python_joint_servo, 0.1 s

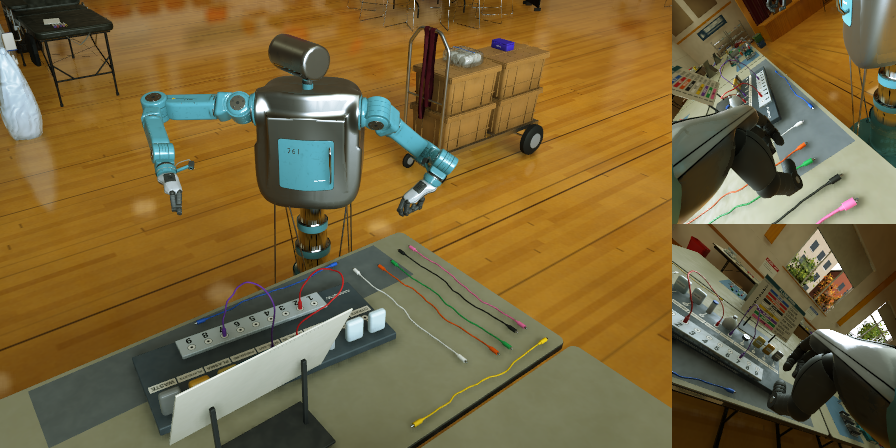R joints 46 91 -53 119 75 -21 11, 471 -351 292, 34 16 -93, 84 39 38, 9, tips 17 30 107, 18 64 108, 6 43 74. L joints -31 35 47 130 87 -96 -40, 217 373 191, -15 -10 -98, -68 74 3, 15, tips 17 -26 106, 17 -68 108, 6 -44 74. Torso joints 390. Base. Camera 1982 290 1244, -84 -8 -53, -10 100 0
right.servo_j([0.798, 1.586, -0.933, 2.077, 1.312, -0.359, 0.195])
right.gripper.move(0.009)
right.move_thumb(0.017, 0.030, 0.107)
right.move_index(0.018, 0.064, 0.108)
right.move_middle(0.006, 0.043, 0.074)
left.servo_j([-0.541, 0.617, 0.824, 2.277, 1.524, -1.670, -0.702])
left.gripper.move(0.015)
left.move_thumb(0.017, -0.026, 0.106)
left.move_index(0.017, -0.068, 0.108)
left.move_middle(0.006, -0.044, 0.074)
torso.move(0.390)
base.move(0.000, 0.000, 0.000)

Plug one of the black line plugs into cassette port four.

right.servo_j([0.798, 1.585, -0.933, 2.076, 1.310, -0.361, 0.196])
right.move_index(0.018, 0.065, 0.108)
left.servo_j([-0.601, 0.519, 0.756, 2.233, 1.420, -1.602, -0.849])
